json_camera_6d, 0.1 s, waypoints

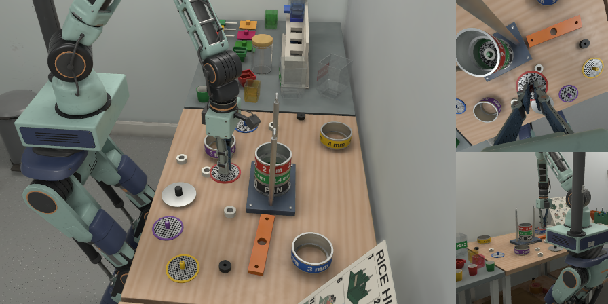R -7 33 1204, 2 77 64, -30 61 -73, 11. Base. Camera 934, -2 -77 -64
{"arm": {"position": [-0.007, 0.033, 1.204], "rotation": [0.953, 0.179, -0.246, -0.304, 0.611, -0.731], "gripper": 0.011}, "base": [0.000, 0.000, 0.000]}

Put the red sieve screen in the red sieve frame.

{"arm": {"position": [0.028, -0.029, 1.223], "rotation": [0.960, 0.167, -0.223, -0.278, 0.619, -0.734], "gripper": 0.000}, "base": [0.001, 0.001, 0.000]}
